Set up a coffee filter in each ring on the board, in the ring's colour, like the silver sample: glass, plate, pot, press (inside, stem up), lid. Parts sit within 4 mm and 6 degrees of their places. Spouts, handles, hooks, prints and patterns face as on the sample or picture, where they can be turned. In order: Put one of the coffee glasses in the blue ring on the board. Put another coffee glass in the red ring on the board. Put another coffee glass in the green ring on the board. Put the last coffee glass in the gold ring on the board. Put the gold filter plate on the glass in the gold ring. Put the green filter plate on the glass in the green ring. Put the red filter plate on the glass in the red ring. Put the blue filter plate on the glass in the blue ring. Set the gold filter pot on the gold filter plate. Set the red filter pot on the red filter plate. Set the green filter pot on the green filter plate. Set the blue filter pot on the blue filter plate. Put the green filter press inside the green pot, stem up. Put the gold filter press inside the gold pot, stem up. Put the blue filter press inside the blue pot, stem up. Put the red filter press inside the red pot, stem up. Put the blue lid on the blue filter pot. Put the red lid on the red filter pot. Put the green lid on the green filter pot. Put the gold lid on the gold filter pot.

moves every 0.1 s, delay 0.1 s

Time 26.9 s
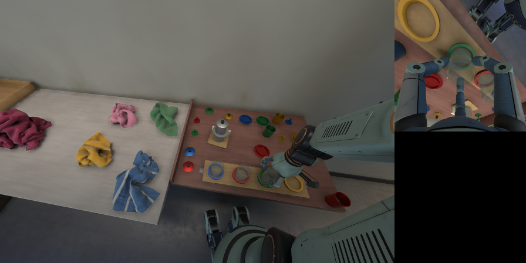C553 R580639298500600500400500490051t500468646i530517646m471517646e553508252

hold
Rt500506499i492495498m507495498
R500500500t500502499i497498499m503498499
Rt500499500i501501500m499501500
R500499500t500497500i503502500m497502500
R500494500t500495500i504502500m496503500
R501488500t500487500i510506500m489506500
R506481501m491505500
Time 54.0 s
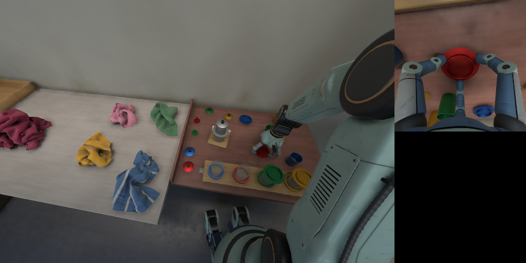C553 R586653335500600500428500569066t500461647i536521647m463521647e565522285

Rt500501500i498498500m502499500
Rt500505499i493496499m506496499
Rt500509498i489494497m511494497
R500502500t500510498i487493497m513493497
R500498500
R500492499
R499481499
R498473497
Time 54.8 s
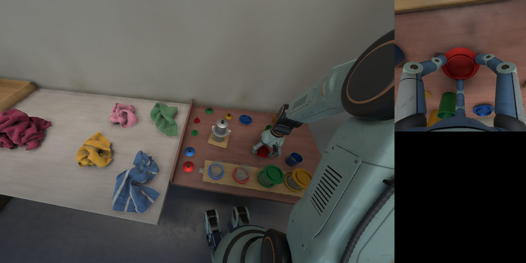C553 R586652334500600500428500569064t500462647i535520647m465521647e564521284

R494466494
R489461490
R482463484
R476468478
R471476473
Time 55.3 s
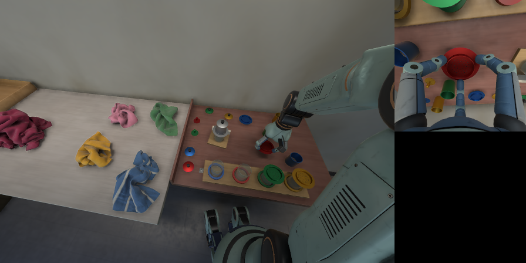C553 R581634330500600501428500569064t500462647i535520647m465521647e558513269

R468484471
R467491470
R466495468499500500500
R467499469
R468502471
